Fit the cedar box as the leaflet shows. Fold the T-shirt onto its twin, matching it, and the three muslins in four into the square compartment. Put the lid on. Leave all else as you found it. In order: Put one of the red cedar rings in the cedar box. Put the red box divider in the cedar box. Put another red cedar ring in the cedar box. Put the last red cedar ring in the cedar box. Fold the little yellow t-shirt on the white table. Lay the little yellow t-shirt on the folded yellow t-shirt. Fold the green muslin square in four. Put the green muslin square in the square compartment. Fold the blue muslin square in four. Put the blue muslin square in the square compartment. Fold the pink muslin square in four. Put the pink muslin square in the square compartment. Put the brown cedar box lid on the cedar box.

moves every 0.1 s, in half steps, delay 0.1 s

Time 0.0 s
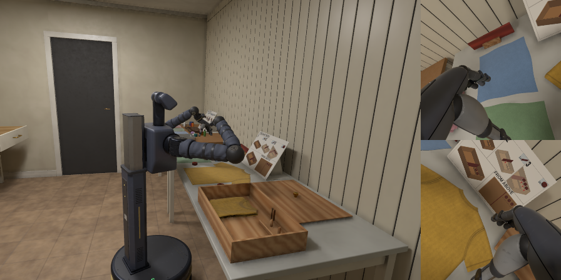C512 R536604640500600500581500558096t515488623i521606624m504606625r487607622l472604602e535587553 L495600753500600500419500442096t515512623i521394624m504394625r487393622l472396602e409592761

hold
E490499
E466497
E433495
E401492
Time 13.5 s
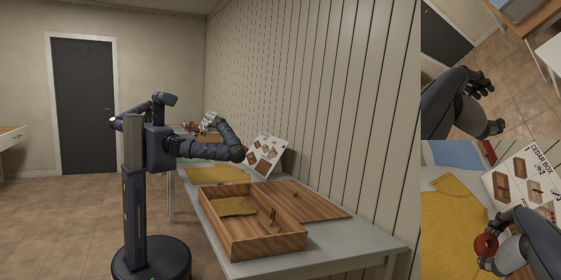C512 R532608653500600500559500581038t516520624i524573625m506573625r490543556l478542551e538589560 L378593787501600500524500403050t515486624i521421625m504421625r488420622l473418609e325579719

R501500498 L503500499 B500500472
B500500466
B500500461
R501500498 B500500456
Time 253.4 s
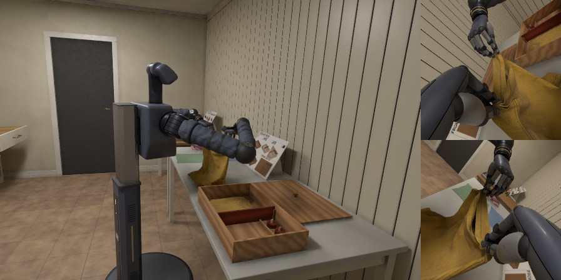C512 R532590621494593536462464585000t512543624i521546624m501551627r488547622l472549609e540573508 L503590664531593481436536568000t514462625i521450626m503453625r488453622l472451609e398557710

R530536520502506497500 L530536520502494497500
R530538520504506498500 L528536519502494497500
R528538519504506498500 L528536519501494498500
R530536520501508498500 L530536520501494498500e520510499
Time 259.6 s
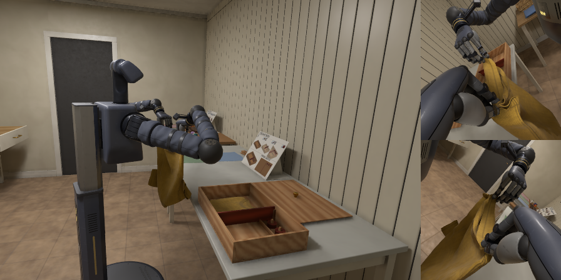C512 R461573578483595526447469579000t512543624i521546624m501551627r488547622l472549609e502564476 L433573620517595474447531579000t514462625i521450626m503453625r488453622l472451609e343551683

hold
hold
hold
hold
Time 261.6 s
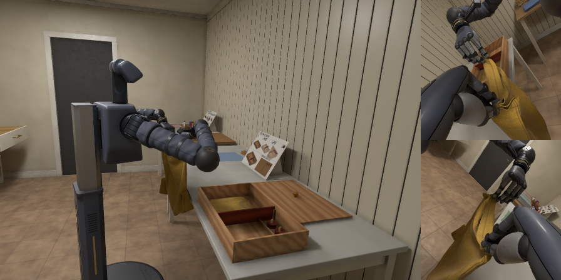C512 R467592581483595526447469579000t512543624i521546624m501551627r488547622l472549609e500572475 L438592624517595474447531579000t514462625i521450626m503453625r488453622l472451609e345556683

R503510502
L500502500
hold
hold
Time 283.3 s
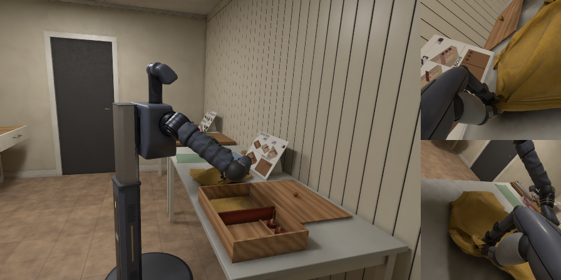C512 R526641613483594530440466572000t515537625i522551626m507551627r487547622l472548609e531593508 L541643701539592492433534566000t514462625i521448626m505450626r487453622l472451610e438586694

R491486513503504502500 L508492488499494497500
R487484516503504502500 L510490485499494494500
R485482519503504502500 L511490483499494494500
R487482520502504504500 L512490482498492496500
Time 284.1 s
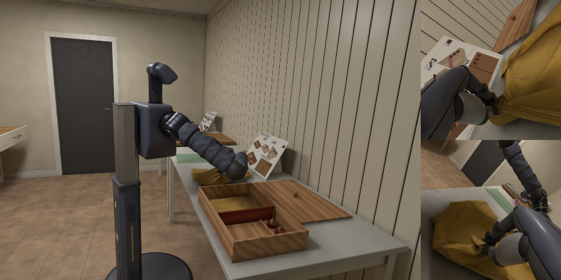C512 R520635622481591536446459574000t515537625i522551626m507551627r487547622l472548609e532594511 L546640694545589494429540558000t514462625i521448626m505450626r487453622l472451610e435589694

R484506523503504502500 L512502482498496496500
R486512522503502502500 L512506482
R487518520503502502500 L512508482499498497500
R488520518 L511510483498498496500
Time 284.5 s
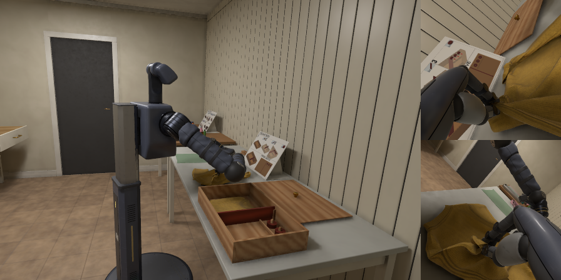C512 R517638627480590538448457574000t515537625i522551626m507551627r487547622l472548609e531597515 L549641690548588494429542556000t514462625i521448626m505450626r487453622l472451610e436590693

R486520517502502501500 L511512483498498496500
R488518518503502502500 L513512484
R488518518 L511512483498498499500
R488518518502502501500 L511512483497498498500e508506491
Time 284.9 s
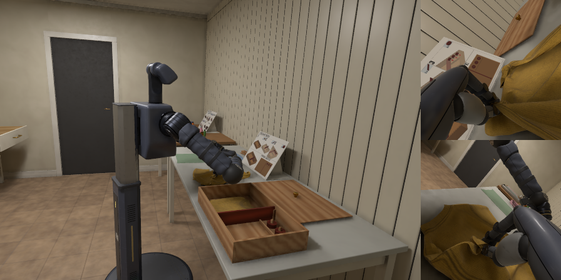C512 R515641630479589540449455574000t515537625i522551626m507551627r487547622l472548609e529600517 L552643686549587494429544555000t514462625i521448626m505450626r487453622l472451610e437593691

R485518519503502502500 L510514485498498496500
R488518518 L510512485
R491514513 L508510488498498499500
R493510510 L507506493
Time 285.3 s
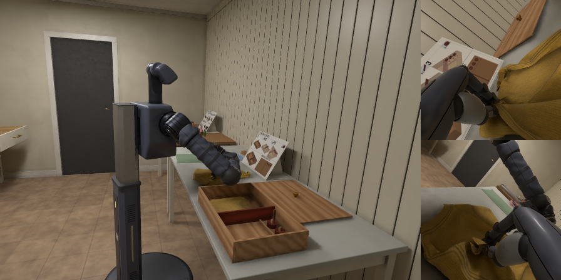C512 R512646635478588541451453573000t515537625i522551626m507551627r487547622l472548609e527604521 L554646683551586493429547552000t514462625i521448626m505450626r487453622l472451610e439595688

R497506505502502501500
hold
hold
hold
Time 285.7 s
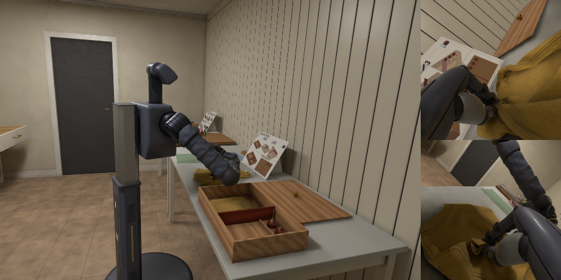C512 R511647635478588542451453574000t515537625i522551626m507551627r487547622l472548609e527605522 L554646682551586493429547552000t514462625i521448626m505450626r487453622l472451610e440595687

hold
L500502500
R500502500498500499500t504531485i498484493m498490494r500504500l499504501 Lt502484494i500508497m499502498r499496500l499496500
R500504500t501508496i499502499m497506498r499516501l498513501 L498504499502500501500t501501498i501493501m499488500r499483502l498484501
R499504502497500498500t500485500i501518501m498524501r498529502l499524501 L499506502t501516499i500477501m499480500r498471502l499477501
R499504502t501478501i503521500m499520500r500520500l501524499 L499506502502500504500t501520500i499475500m500476501r501481500l501478500
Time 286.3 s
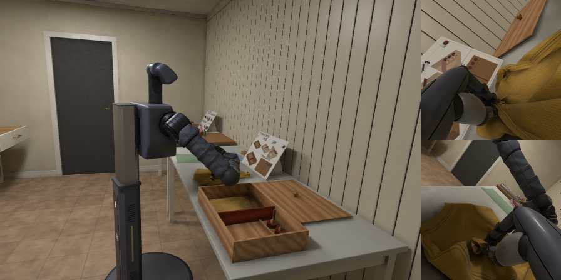C512 R511647635479589541451454574001t514538624i519555626m504555626r487557623l470557610e527604522 L554647682551586494428546553003t514463624i521447626m504444625r486442623l470441610e440595687

R500504500498500499500t500477501i502518499m500514499r502509498 L500506500t500519500i499481498m500484499r502491498
R498506499498500499500t500489500i501511499m500507499r502506498l502508499 L499504502t500509500m500492499r501495498l502492499
Rt500498499i500505499m500505499 L499504502502500501500t500505499r500495499l501496499
Ri500502500m500503500r500504500
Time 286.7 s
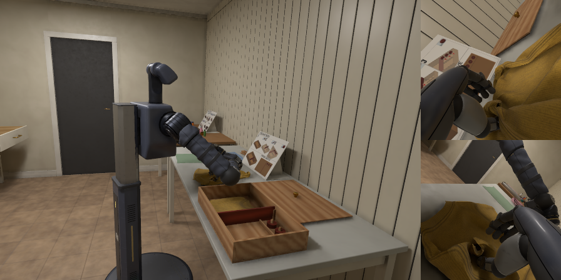C512 R511648636480589540451456575043t515517624i521576625m504575626r488574622l472578610e527604523 L554648683549587494428544553043t515482624i521424626m504424625r487426622l472423610e440595687

Lt500504500
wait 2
Li500501500
R501494498498500499500t501499501 L497494501
R501484498 L497484501t501502501
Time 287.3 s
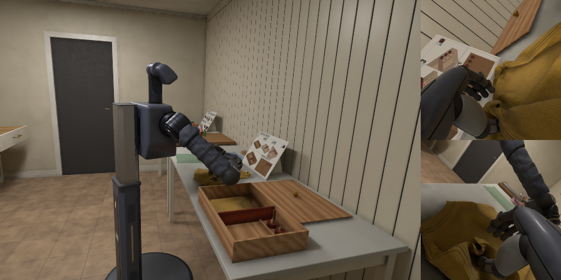C512 R511648636480589540451456575044t515518624i521577625m504577625r488577622l472579610e527604523 L554648683549587495428544553045t515483624i521423626m504424625r487423622l472421609e440595687

R502474497498500499500e515480496 L494472501
R503468495 L492464502501500503500t500499500
R504464493498500499500t500501500 L491460503502500504500t500498500
R504462493497500498500 L488458504502502504500
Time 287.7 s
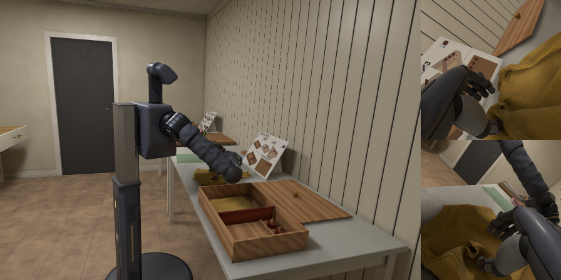C512 R512643635481590539450457575045t515517625i521577625m504577625r488577622l472579610e530601522 L553643683548588495427543553046t515485625i521424626m504424625r487423622l472421609e438592691

R508462488497500498500 L472460503503506507500e478462533
R515464481497500498500 L453466505504510508500e466460537
R524466475497502498500 L437478508505516511500
R531468468495502497500 L422490508506520513500
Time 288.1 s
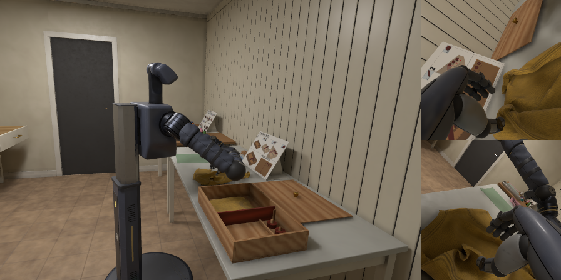C512 R515634631483592536450460577044t516517625i521577625m504577625r488577622l472579610e533594517 L545634684543590496428537559044t515483624i521424626m504424625r487423622l472421609e430582700

R535474461495502497500 L418498508504520515500
R541476460495504497500 L418498508504520515500
R541478460494504498500 L418498508507522514500e455474521
R539478459494502498500 L418498508507522514500
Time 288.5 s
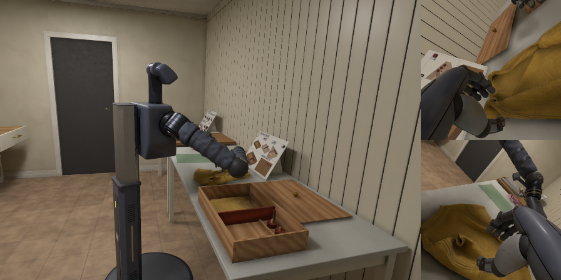C512 R523628623486593533451464579044t515517625i521577625m504577625r488577622l472579610e535588510 L526634686532595494435526571044t515483624i521424626m504424625r487423622l472421609e419577705

R539478459495502497500 L420498509506520516500
R539478459495504497500e504468469 L419500506506520516500
R539478459495504497500 L419500506506522513500
R541478460495504497500 L418498508506522513500
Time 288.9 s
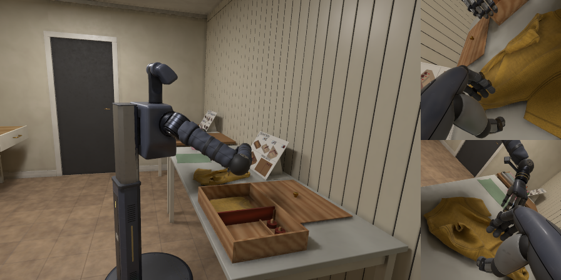C512 R531624614488595530452468581044t515517625i521577625m504577625r488577622l472579610e535584505 L510633688522597495443517580044t515483624i521424626m504424625r487423622l472421609e411574707

R541478460495504497500 L418498508506520516500
R538480461494502498500 L422500508506520516500e467476507
R530484469494502498500 L439500505504516512500
R521488480497502498500 L459500504502510508500
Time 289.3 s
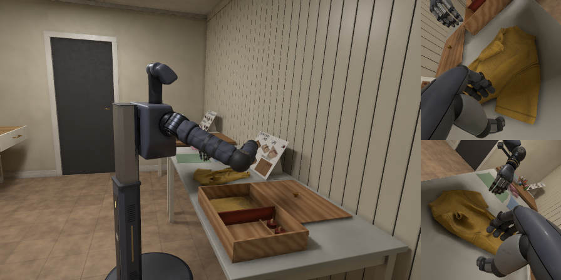C512 R541619604491596526453473584044t515517625i521577625m504577625r488577622l472579610e534578498 L489633690510599498457506590044t515483624i521424626m504424625r487423622l472421609e401569709

R509494489 L479500503501506506500
hold
L501500498500500500500
hold
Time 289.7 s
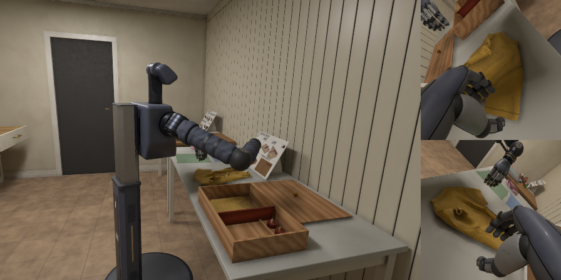C512 R543618602492596526454474585044t515517625i521577625m504577625r488577622l472579610e534577497 L485633690507600498460504592044t515483624i521424626m504424625r487423622l472421609e400568709

R500500500 L500500500
L501510503
L501522503500498500500
L502534504499496502500
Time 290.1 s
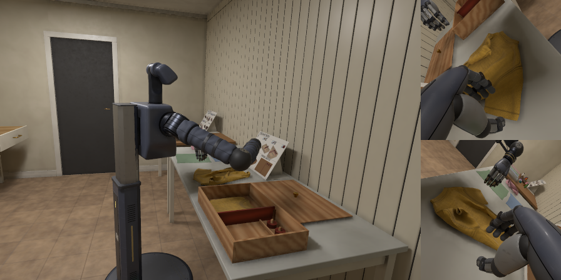C512 R543618602492596526454474585044t515517625i521577625m504577625r488577622l472579610e534577497 L485635690507600498460505591044t515483624i521424626m504424625r487423622l472421609e400569709

L502542504499494502500
L502544504499494502500
L501542503499496502500
L502534501
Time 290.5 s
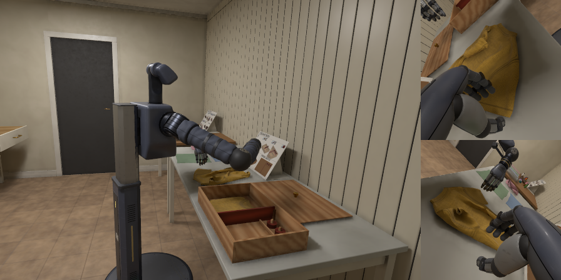C512 R543618603492596526454474585044t515517625i521577625m504577625r488577622l472579610e534577497 L486643691506600497456505590044t515483624i521424626m504424625r487423622l472421609e401572708

L502528501
L500522500
L500520500
L500516500
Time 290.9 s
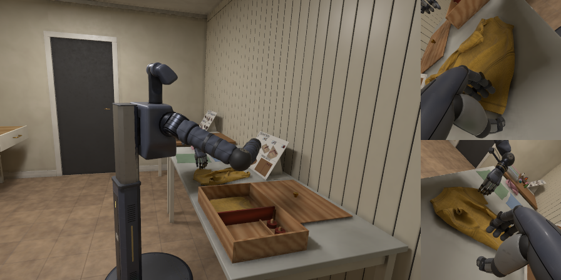C512 R543618603492596526454474585044t515517625i521577625m504577625r488577622l472579610e534577497 L486650691505600497456505589044t515483624i521424626m504424625r487423622l472421609e403576707

L500510500
hold
hold
hold
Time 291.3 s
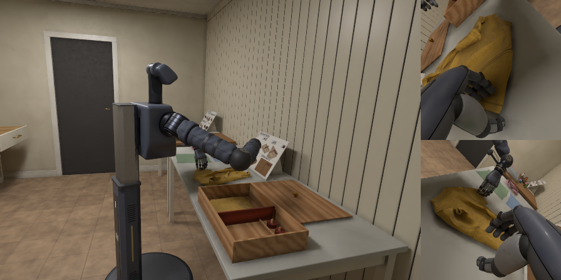C512 R543618602492596526454474585044t515517625i521577625m504577625r488577622l472579610e534577497 L486652691505600497456505589044t515483624i521424626m504424625r487423622l472421609e404577707

L501500498498498499500t500495500i500506500m500505500r500505500l500505500
L502500494
L502502494498500499500t500495500i500506500m500505500r500505500l500505500e502494501
L502502494t500495500i500506500m500505500r500505500l500505500
L503502495498500499500i500506500m500505500r500505500l500505500
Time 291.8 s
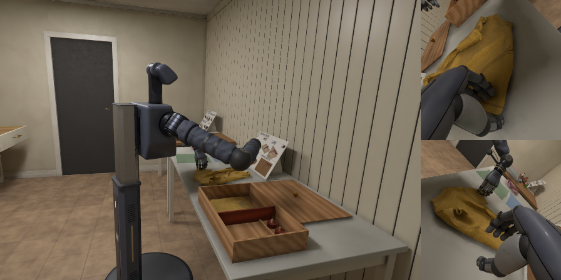C512 R543618603492596526454474585044t515517625i521577625m504577625r488577622l472579610e534577497 L486652690506600497455506589036t515480625i521430626m504429625r487428622l472426609e404576707

L504502493t500495500i500506500m500505500r500505500l500505500
L502502494497500498500t500494500i500506500m500505500r500505500l500505500
L502502494i500506499m500505500r500505500l500505500
L502502494496500499500t500494499i500507499m500505500r500505500l500505500
